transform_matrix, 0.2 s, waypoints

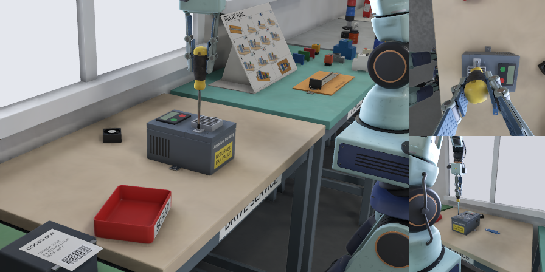R 429 199 272, 0 0 -100, 95 32 0, 30. Base. Camera -253 1296 593, 48 -80 -36, -85 -53 3
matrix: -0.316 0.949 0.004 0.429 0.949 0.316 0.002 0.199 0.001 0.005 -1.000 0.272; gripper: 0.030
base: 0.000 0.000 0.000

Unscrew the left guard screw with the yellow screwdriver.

matrix: -0.951 0.310 0.001 0.431 0.310 0.951 -0.004 0.199 -0.003 -0.004 -1.000 0.268; gripper: 0.022
base: 0.000 -0.001 0.000
